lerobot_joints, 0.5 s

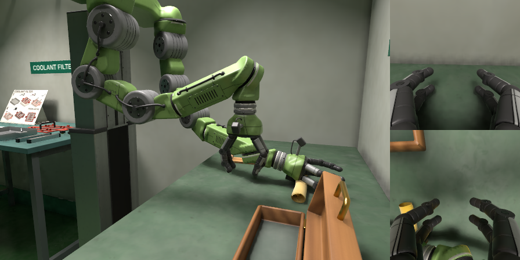R joints -4 -26 80 60 119 149 -52, 458 -172 83, 0 0 -100, -100 9 0, 55, tips 18 -36 147, 18 35 147, -18 35 147, -18 -35 147. L joints -30 9 27 43 89 27 -8, 710 -47 34, 97 -10 -22, -10 -100 0, 80, tips 18 48 147, 18 -48 147, -18 -48 147, -18 48 147. Torso joints 731. Base. Camera 566 -895 311, -32 93 -17, 95 33 0
{"right_j1.pos": -4.0, "right_j2.pos": -26.1, "right_j3.pos": 79.8, "right_j4.pos": 59.7, "right_j5.pos": 119.0, "right_j6.pos": 149.1, "right_j7.pos": -51.7, "right_grip.pos": 44, "right_thumb_x.pos": 18.4, "right_thumb_y.pos": -35.6, "right_thumb_z.pos": 146.6, "right_index_x.pos": 18.4, "right_index_y.pos": 35.3, "right_index_z.pos": 146.5, "right_middle_x.pos": -18.4, "right_middle_y.pos": 35.2, "right_middle_z.pos": 146.6, "right_ring_x.pos": -18.4, "right_ring_y.pos": -35.2, "right_ring_z.pos": 146.9, "left_j1.pos": -29.8, "left_j2.pos": 8.5, "left_j3.pos": 27.0, "left_j4.pos": 43.2, "left_j5.pos": 89.0, "left_j6.pos": 27.4, "left_j7.pos": -7.6, "left_grip.pos": 63, "left_thumb_x.pos": 18.2, "left_thumb_y.pos": 48.0, "left_thumb_z.pos": 146.7, "left_index_x.pos": 18.4, "left_index_y.pos": -48.1, "left_index_z.pos": 147.1, "left_middle_x.pos": -18.4, "left_middle_y.pos": -48.0, "left_middle_z.pos": 146.6, "left_ring_x.pos": -18.4, "left_ring_y.pos": 48.0, "left_ring_z.pos": 146.6, "t1.pos": 731.5, "forward.pos": 0.0, "left.pos": 0.0, "turn_left.pos": 0.0}

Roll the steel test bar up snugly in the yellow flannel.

{"right_j1.pos": -3.9, "right_j2.pos": -25.8, "right_j3.pos": 79.8, "right_j4.pos": 59.4, "right_j5.pos": 119.0, "right_j6.pos": 149.1, "right_j7.pos": -51.7, "right_grip.pos": 44, "right_thumb_x.pos": 18.4, "right_thumb_y.pos": -35.8, "right_thumb_z.pos": 146.6, "right_index_x.pos": 18.4, "right_index_y.pos": 35.7, "right_index_z.pos": 146.6, "right_middle_x.pos": -18.4, "right_middle_y.pos": 35.6, "right_middle_z.pos": 146.7, "right_ring_x.pos": -18.4, "right_ring_y.pos": -35.6, "right_ring_z.pos": 146.9, "left_j1.pos": -29.7, "left_j2.pos": 10.4, "left_j3.pos": 23.1, "left_j4.pos": 44.2, "left_j5.pos": 84.6, "left_j6.pos": 27.4, "left_j7.pos": -3.4, "left_grip.pos": 64, "left_thumb_x.pos": 18.2, "left_thumb_y.pos": 48.1, "left_thumb_z.pos": 146.7, "left_index_x.pos": 18.4, "left_index_y.pos": -48.4, "left_index_z.pos": 147.1, "left_middle_x.pos": -18.4, "left_middle_y.pos": -47.7, "left_middle_z.pos": 146.9, "left_ring_x.pos": -18.4, "left_ring_y.pos": 47.5, "left_ring_z.pos": 146.2, "t1.pos": 731.0, "forward.pos": 0.0, "left.pos": 0.0, "turn_left.pos": 0.0}
